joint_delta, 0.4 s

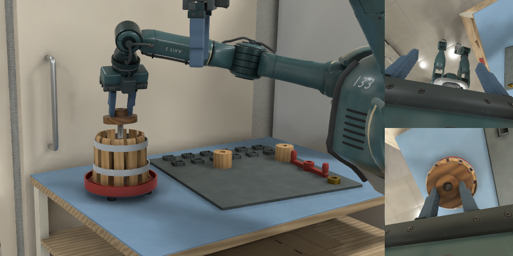R joints 96 34 -84 53 -114 98 76, 634 -381 220, 16 -34 -92, -88 -48 2, 36. L joints 151 25 -119 87 -38 97 -129, 397 125 415, 0 0 -100, 0 -100 0, 110. Torso joints 397. Base. Camera 326 1071 508, 8 -97 -22, -100 -9 2

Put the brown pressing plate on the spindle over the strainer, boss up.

R437516491532485442537490 L499499500499500500499500 B500500500
